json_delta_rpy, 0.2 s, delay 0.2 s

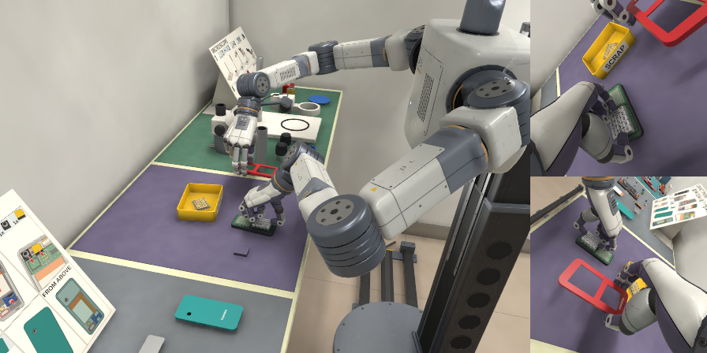R 531 -100 92, 0 0 -100, 25 97 0, 45, tips 16 15 124, 23 76 125, 6 76 126, -10 43 56, -22 41 51. L 473 62 18, -4 7 -100, -97 25 6, 25, tips 17 -19 107, 17 -74 108, 6 -44 65, -10 -41 58, -22 -41 52. Base. Camera 435 896 665, 4 -85 -52, -100 -6 2

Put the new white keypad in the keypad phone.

{"right": {"grip": 0.32, "thumb": {"thumb_x": -1.3, "thumb_y": -0.2, "thumb_z": -0.9}}, "left": {"position": {"x": 0.3, "y": -2.6, "z": -1.0}, "rotation": {"roll": -1.2, "pitch": 0.5, "yaw": -0.1}, "grip": 0.10}}
